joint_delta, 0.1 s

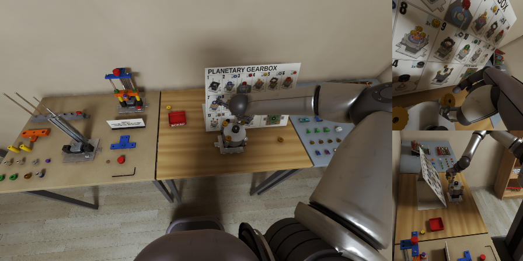R joints 120 42 37 108 66 70 -57, 513 -234 131, 0 1 -100, 60 -80 -1, 18, tips 13 19 105, 13 60 105, 6 38 53, -9 36 47. Torso joints 809. Base. Camera 121 -7 669, 55 -4 -83, -7 -100 0

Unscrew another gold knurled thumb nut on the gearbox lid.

R422410570339700672716501t501500499i500500500m500500500r500499500 T501
